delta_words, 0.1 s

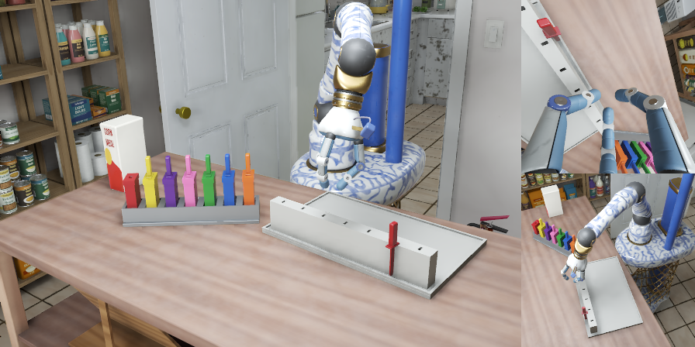R 125 450 1035, -23 94 -26, -97 -20 14, 26, tips 0 -21 146, 18 10 146, -18 11 147. Base. Camera 1611, -1 38 92, 100 4 0

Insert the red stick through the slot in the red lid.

R right 49 down 5 near 28 tipnear 1 cw 4 tipleft 1 open 1t500500500i500499500m500500500 B500500500
